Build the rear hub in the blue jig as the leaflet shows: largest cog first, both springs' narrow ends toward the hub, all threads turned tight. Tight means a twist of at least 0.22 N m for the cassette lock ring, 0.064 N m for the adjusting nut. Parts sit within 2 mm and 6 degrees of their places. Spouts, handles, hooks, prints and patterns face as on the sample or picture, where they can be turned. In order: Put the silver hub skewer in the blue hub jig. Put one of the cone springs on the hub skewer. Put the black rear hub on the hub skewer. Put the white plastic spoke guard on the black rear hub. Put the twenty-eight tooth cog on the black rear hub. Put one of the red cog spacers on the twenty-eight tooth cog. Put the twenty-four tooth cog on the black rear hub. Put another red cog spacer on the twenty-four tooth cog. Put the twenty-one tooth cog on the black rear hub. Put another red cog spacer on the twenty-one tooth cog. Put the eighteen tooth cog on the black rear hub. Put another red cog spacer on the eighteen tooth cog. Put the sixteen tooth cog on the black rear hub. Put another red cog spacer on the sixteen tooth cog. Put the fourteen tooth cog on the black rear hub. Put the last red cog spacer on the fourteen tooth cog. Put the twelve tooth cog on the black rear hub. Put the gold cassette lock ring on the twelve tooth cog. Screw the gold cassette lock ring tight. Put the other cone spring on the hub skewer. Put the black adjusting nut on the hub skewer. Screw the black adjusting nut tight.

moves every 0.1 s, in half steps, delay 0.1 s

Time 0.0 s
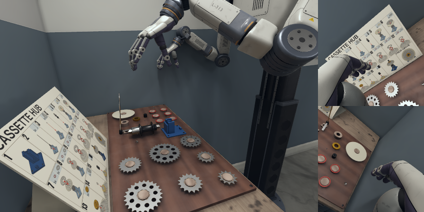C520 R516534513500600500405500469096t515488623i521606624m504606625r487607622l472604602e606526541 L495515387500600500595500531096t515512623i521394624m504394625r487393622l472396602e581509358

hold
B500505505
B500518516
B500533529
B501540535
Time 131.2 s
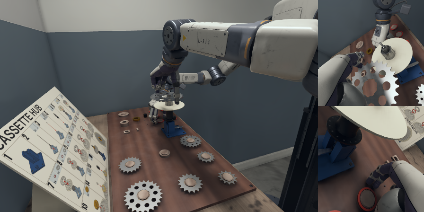C520 R498592448499600499433499426054t515512624i524581625m507582625r490540566l479539559e586549504 L509542392502600503544501410096t515505624i525366607m505380622r490460566l478461559e558507297

L513484603500492500500e447494568
L515506605501492502500
L513536591505494503500
L511554566509496505500
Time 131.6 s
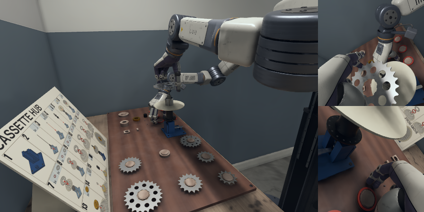C520 R498592448499600499433499426054t515512624i524581625m507582625r490540566l479539559e586549504 L511540412501600503549502413096t515505624i525366607m505379622r490460566l478461559e548505310

L507562533511498504500
L503552510509500505500
L500532497505500503500
hold
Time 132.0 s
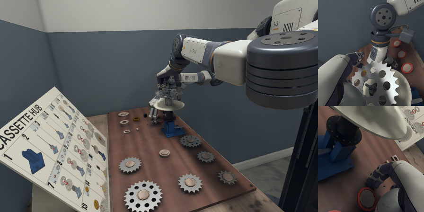C520 R498592447499600499433499426054t515512624i524581625m507582625r490540566l479539559e586549504 L512551419498600509549509414096t515505624i525366607m505380622r490460566l478461559e547512314

hold
hold
L500504503502498499500
L500508503502496499500
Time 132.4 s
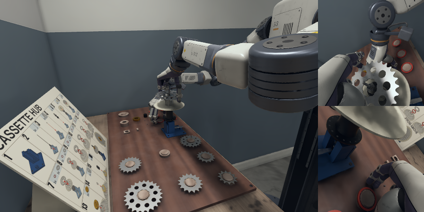C520 R498592448499600499433499426054t515512624i524581625m507582625r490540566l479539559e586549504 L512551419498599510550510414096t515505624i525366607m505380622r490460566l478461559e548514314

L501512502502496499500
L502512499500496500500
L500510500
L498508501
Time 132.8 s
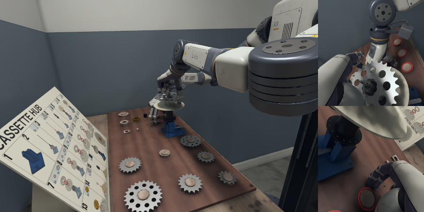C520 R498592448499600499433499426054t515512624i524581625m507582625r490540566l479539559e586549504 L512554419499599511552510415096t515505624i525366607m505380622r490460566l478461559e548515314

hold
L500502503499500498500
L500500503
L500500503497500500500
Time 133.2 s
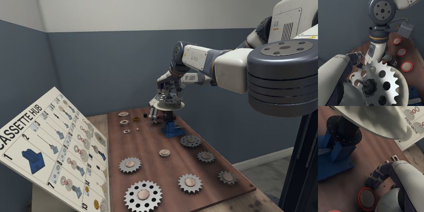C520 R498592448499600499433499426054t515512624i524581625m507582625r490540566l479539559e586549504 L512555420499599510552509415096t515506624i525366607m505380622r490460566l478461559e548516314

L500500500497500500500
L500500500496500498500
hold
L500500500497500497500
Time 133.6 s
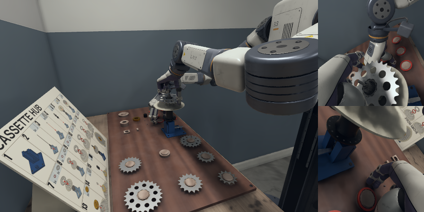C520 R498592448499600499433499426054t515512624i524581625m507582625r490540566l479539559e586549504 L512555420500600508552507415096t515506624i525366607m505380622r490460566l478461559e548515315

L500500500
L498500501497500500500
L500500500497500500500
L501500502496500498500
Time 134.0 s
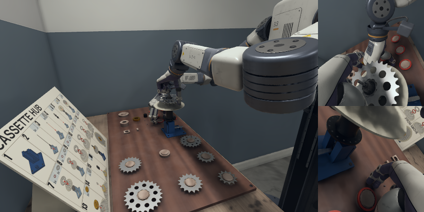C520 R498592448499600499433499426054t515512624i524581625m507582625r490540566l479539559e586549504 L512555420501600506552505415096t515506624i525366607m505380622r490460566l478461559e547515316

L501502502
L498506501496500498500
L500510500
L500512500496500498500
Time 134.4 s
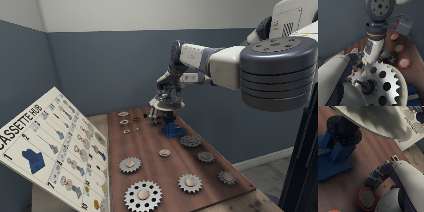C520 R498592448499600499433499426054t515512624i524581625m507582625r490540566l479539559e586549504 L512556420502600504553502415096t515506624i525366607m505380622r490460566l478461559e546514317

L500514500
L500514500496500498500
L500510500
hold
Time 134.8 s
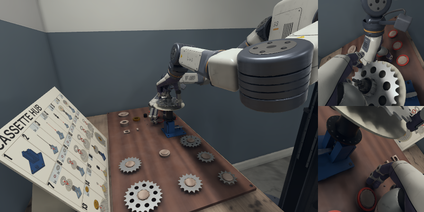C520 R498592448499600499433499426054t515512624i524581625m507582625r490540566l479539559e586549504 L512559419504600501553499415096t515506624i525366607m505380622r490460566l478461559e546515318

hold
hold
Lt498513496m500488495
Lt498508498m500485493
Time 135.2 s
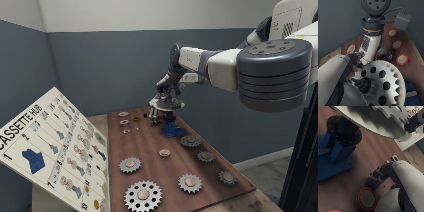C520 R498592448499600499433499426054t515512624i524581625m507582625r490540566l479539559e586549504 L512559419504600501553499415096t515506624i525366607m505380622r490460566l478461559e546515319

Lt499503499m500482490
Lt500503499m500493497
Lt501502500m500503503
Lt501501500m499507505
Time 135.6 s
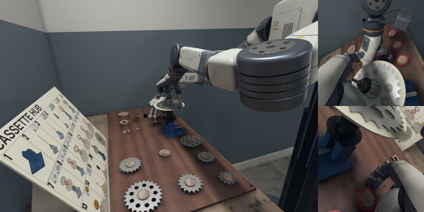C520 R498592448499600499433499426054t515512624i524581625m507582625r490540566l479539559e586549504 L512559419503600501553499415096t513514622i525366607m505363615r490460566l478461559e546515319

Lt501498501
hold
Lt501498501
hold
hold
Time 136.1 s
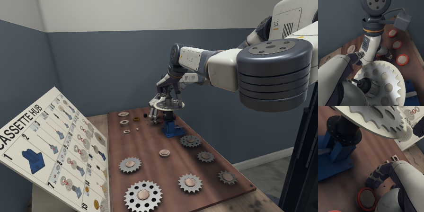C520 R498592448499600499433499426054t515512624i524581625m507582625r490540566l479539559e586549504 L512559419503600501553499415096t515512623i525366607m504370619r490460566l478461559e546515319

Rt500505500i500495500m500495500 L500482500i500499499
L500462500
Ri500495500m500495500 L500430500e490462498
Rt500504500i500495500m500495500 L499420490i500499499e492456491
Rt500504500i500494500m500495500 L488448458500504500500e509470467
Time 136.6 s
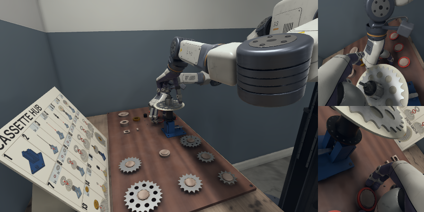C520 R498592448499600499433499426045t515517624i524577626m507577625r490540566l479539559e586549504 L512552419504600501553499415096t515512623i525366607m504370619r490460566l478461559e545512319

Rt500504500i500494500m500495500 L480498420500506500500e531494440
Rt500499500i500494500m500495500 L472530398500506500500i500499499e545504426
Rt500502500i499498500m500499500 L473542392500506500500
Rt500505499r500500498l500500499 L473546395498508501500
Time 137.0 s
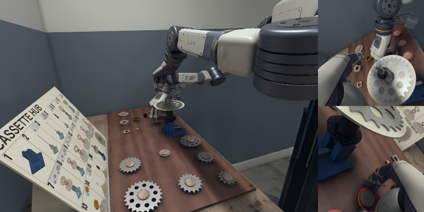C520 R498592448499600499433499426038t515518625i524571626m507572626r490540566l479539559e586549504 L509548406503600501550499413096t515512623i525367608m504370619r490460566l478461559e549508309

Rt500507499i499498499m500499499r500500497l500500498 L474546397498508501500i500499499
L474544397498506501500
Rm500497499r500501498l501501498 L473544395500506500500i500499499
L473546395500506500500i500499499
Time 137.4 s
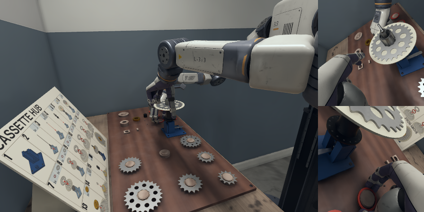C520 R498592448499600499433499426038t515519624i524571626m507572625r490540563l479539558e586549504 L503557386502600500545499411096t515512623i524368609m504370619r490460566l478461559e559510297

L473546395498508501500
L474544397498508501500i500499499
R500498500 L474544397498508501500i500499499e525498480
R500490500 L474546397498506501500
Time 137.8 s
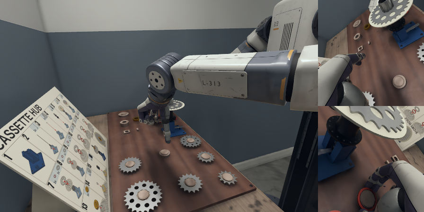C520 R498592448499600499433499426038t515519624i524571625m507572625r490541562l479540557e586549504 L498566364502600500541499409096t515512623i524369610m504370619r490460566l478461559e567512290

R500478500 L474544397498506501500i500499499
R498456501500502500500 L474544397498506501500i500499499
R500434500500504500500 L475540404498508501500
R500408500500506500500 L479534421i500499499
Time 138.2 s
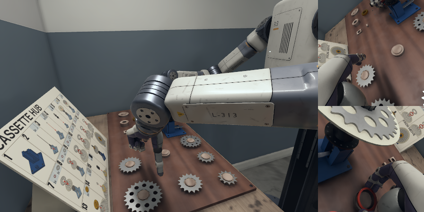C520 R498588448499600499433499426038t515519624i524571625m507572625r490541562l479540557e585548505 L492575344501600499537499407096t515512623i524371611m504370619r490460566l478461559e571513287

R502394499500508500500 L485526442498504501500i500499499
R502388496500510500500 L493514470i500499499
R504388492499510498500 Li500499499
R507388484499510498500 Li500499499
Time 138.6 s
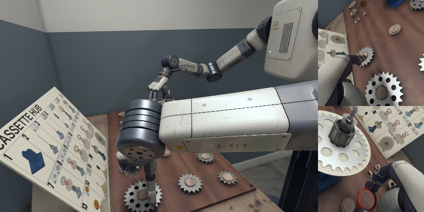C520 R499568447499600499429499430038t515519624i524571625m507572625r490541562l479540557e582543507 L489580331501600499534499406096t515512623i524373613m504370619r490460566l478461559e571515288

R511392473500512500500 Li500499499
R520404455500512500500 Li500499499
R527422436500512500500 Li500499499
R536452415502512499500 Li500499499
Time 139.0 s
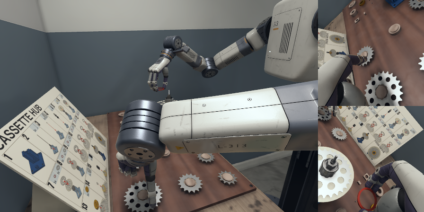C520 R501546442498600499423498436038t515519624i524571625m507572625r490541562l479540557e575536506 L489580331501600499534499406096t515512623i524376615m504370619r490460566l478461559e571515288

R540484407502510499500 Li500499499
R534518419500508500500 Li500499499
R526542444 Li500499499
R515554472 Li500499499
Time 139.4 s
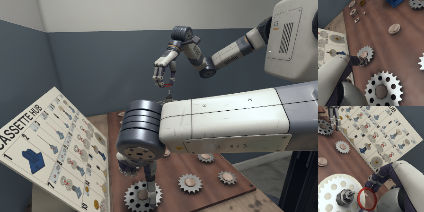C520 R508541425499600500419499442038t515519624i524571625m507572625r490541562l479540557e569536497 L489580331501600499534499406096t515512623i523380617m504370619r490460566l478461559e571515288

R505550491 Li500499499
R500534500 Li500499499
Li500499499
Li500499499
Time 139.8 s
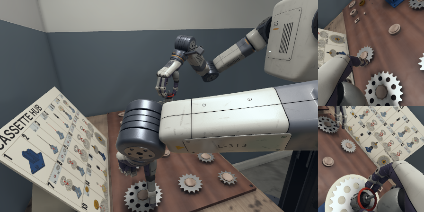C520 R510551421499600499418499442038t515519624i524571625m507572625r490541562l479540557e573541495 L489580331500600499534499406096t515512623i523383619m504370619r490460566l478461559e571515288

Li500499499
Li500499499
Li501492496
Li501492496
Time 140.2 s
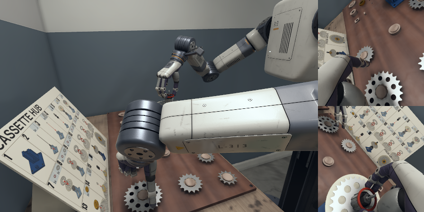C520 R510551421499600499418499442038t515519624i524571625m507572625r490541562l479540557e573541495 L489580331501600499534499406096t515512623i523387621m504370619r490460566l478461559e571515288

Li501492496
Li501493495
Li501493495
Li501493495
Li501493495
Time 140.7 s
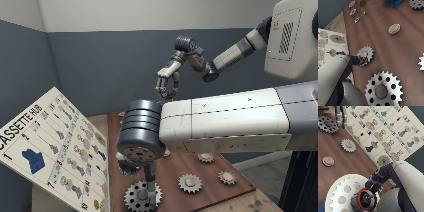C520 R510551421499600499418499442038t515519624i524571625m507572625r490541562l479540557e573541495 L489580331501600499534499406096t515512623i524378616m504370619r490460566l478461559e571515288

Lt500494502i500493495m500507503
Lt500491502i500493495
Lt500492501i500493494
Li501493494
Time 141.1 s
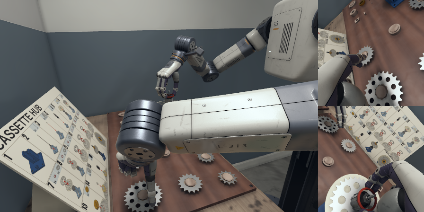C520 R510551421499600499418499442038t515519624i524571625m507572625r490541562l479540557e573541495 L489580331501600499534499406096t515505625i524371611m504376622r490460566l478461559e571515288

hold
Li501494495
hold
Li500498498
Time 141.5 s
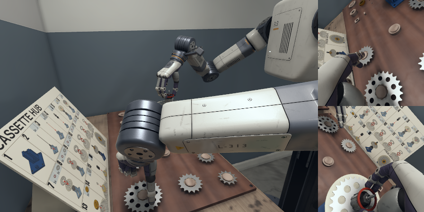C520 R510551421499600499418499442038t515519624i524571625m507572625r490541562l479540557e573541495 L489580331501600499534499406096t515503624i525366607m504377622r490460566l478461559e571515288

hold
hold
R499506498502502499500 L500516500
R499512498 L500532500
R500512497 L500542500
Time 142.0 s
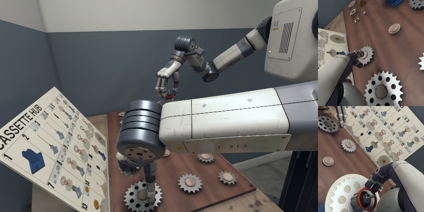C520 R510551421499600500418499442038t515519624i524571625m507572625r490541562l479540557e573541495 L489581331500600499534499406096t515503624i525365606m504377622r490460566l478461559e571515289

R502512499 L499538498
R500514500 L500524500
R500518500
R500524500
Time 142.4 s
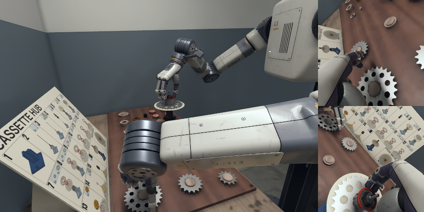C520 R510554421499600500418499443038t515519624i524571625m507572625r490541562l479540557e573542495 L489588331501600499534499406096t515503624i525365606m504377622r490460566l478461559e570519290

R500526500
R500516500
R500506500
hold
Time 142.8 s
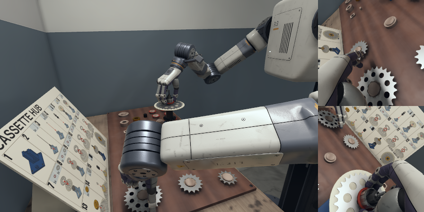C520 R510558421499600500418499443038t515519624i524571625m507572625r490541562l479540557e575544495 L489588331501600499534499406096t515503624i525365606m504377622r490460566l478461559e570519290

hold
Rt501502500i500499500m500499500 L500510500
Rt499500500i500499500m500499500 L500520500
Rt500498500i500502500m500502500 L500526500e495506507
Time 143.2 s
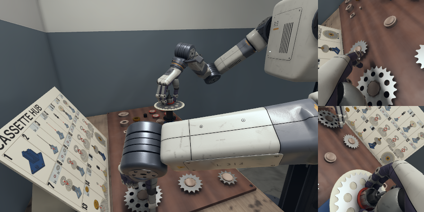C520 R510558421499600500418499443038t515519625i524572626m507572625r490541562l479540557e575544495 L489590331501600499534499406096t515503624i525365606m504377622r490460566l478461559e570519290

Rt500496500i500504500m500505500 L500522500e497504505
Rt500492500i500510500m500510500r500500501l500500501 L500514500e497502503
R500498500t500495500m500508500r500500502l500500502
R500482500i500505500m500504500
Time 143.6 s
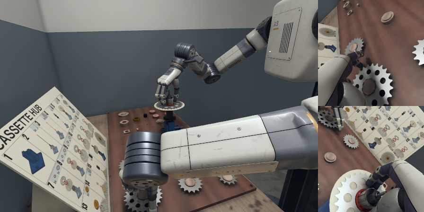C520 R510558421499600500418499443051t515513625i524578626m507579626r490541563l479540557e575544495 L489593331501600499534499406096t515503624i525365606m504377622r490460566l478461559e569520292

R500460500r500500502
R500432500l500499501
R498420507500502500500r500499501
R487452534500514500500t500501500r500499501
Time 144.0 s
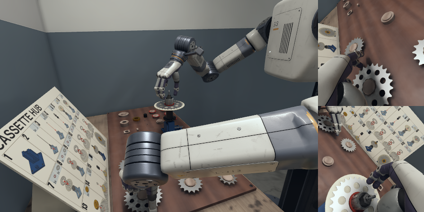C520 R510549421499600500418499443055t515512624i524581626m507581625r490541565l479539559e572541495 L489593331501600499534499406096t515503624i525365606m504377622r490460566l478461559e569520292

R476502565500530500500
R470542582499538498500
R468556587500540500500
R468560587500540500500
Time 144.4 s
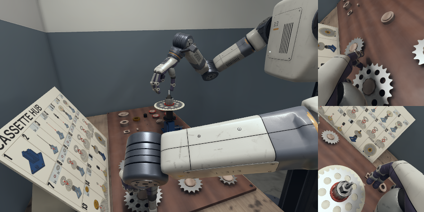C520 R505549434499600499408499460054t515512624i524581626m507581625r490540566l479539559e573540499 L489593331500600499534499406096t515503624i525365606m504377622r490460566l478461559e569520292

R470560585500540500500
R470558582501540502500
R470560582501540502500
R468558584501540502500
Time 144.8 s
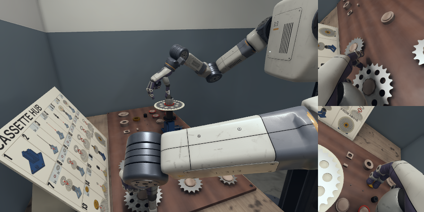C520 R499561451499600500401499488054t515512624i524581626m507581625r490540566l479539559e581544504 L489593331500600499534499406096t515503624i525365606m504377622r490460566l478461559e569520292

R470558585500540500500
R468560587500540500500
R468560584501540502500
R470560582501540502500
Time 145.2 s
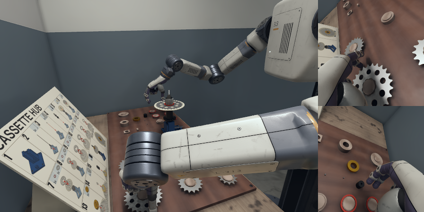C520 R493573468499600500401499515054t515512624i524581626m507581625r490540566l479539559e586547507 L489593331500600499534499406096t515503624i525365606m504377622r490460566l478461559e569520292

R472558576501536502500
R481556555500526500500
R489548530501514502500
R496530511
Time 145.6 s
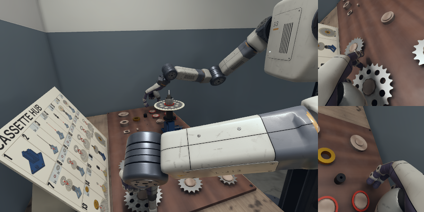C520 R488585482499600500407499537054t515512624i524581626m507581625r490540566l479539559e587549505 L489593331501600499534499406096t515503624i525365606m504377622r490460566l478461559e569520292

hold
R499500498500500500500
R500500497
hold
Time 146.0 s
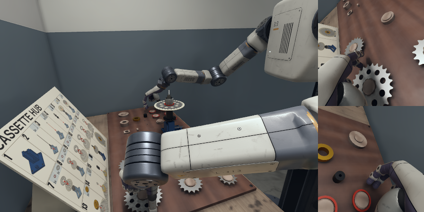C520 R488588482499600501407499538054t515512624i524581626m507581625r490540566l479539559e588550505 L489593331500600499534499406096t515503624i525365606m504377622r490460566l478461559e569520292

hold
Lt500487500m500509502
Lm500510503
Lm500508502
Lt499494499m500505501
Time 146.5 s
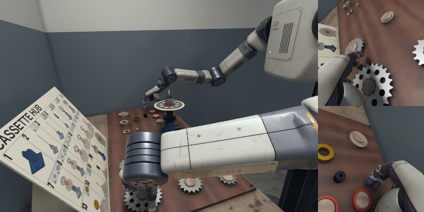C520 R488588482499600501407499538054t515512624i524581626m507581625r490540566l479539559e588550505 L489593331501600499534499406096t516494624i525365606m504383623r490460566l478461559e569520292

Lt499494500m500509502
Lt498494500m501512502
Lt498490500m501515503
Lt499486500m501516503
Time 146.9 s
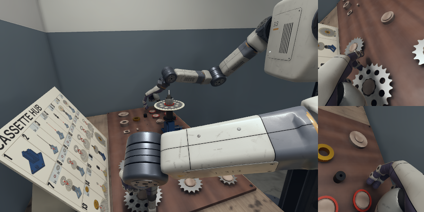C520 R488588482499600501407499538054t515512624i524581626m507581625r490540566l479539559e588550505 L489593331501600499534499406096t515495624i525365606m504385624r490460566l478461559e569520292

Lt500483500m501516504
hold
hold
hold
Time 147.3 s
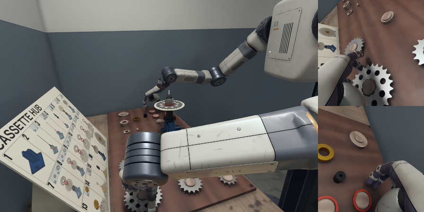C520 R488588482499600501407499538054t515512624i524581626m507581625r490540566l479539559e588550505 L489593331501600499534499406096t514495625i525365606m504386624r490460566l478461559e569520292

hold
R500510500
R499518498
R499524498
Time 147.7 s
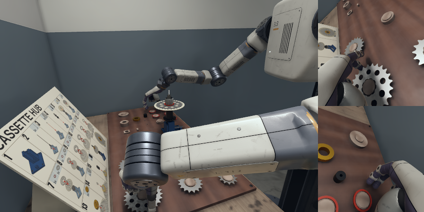C520 R488589482499600501407499537054t515512624i524581626m507581625r490540566l479539559e588550505 L489593331501600499534499406096t514494625i525365606m504386624r490460566l478461559e569520292

R500520500
R501512502 L500494500
R500504500 L500488500
L500480500
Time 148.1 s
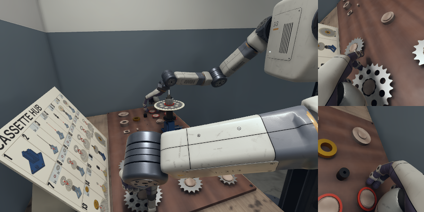C520 R487592482499600501407499537054t515512624i524581626m507581625r490540566l479539559e588551504 L489593331501600499534499406096t514494625i525365606m504386624r490460566l478461559e569520291

L500476500
L499482498
hold
hold
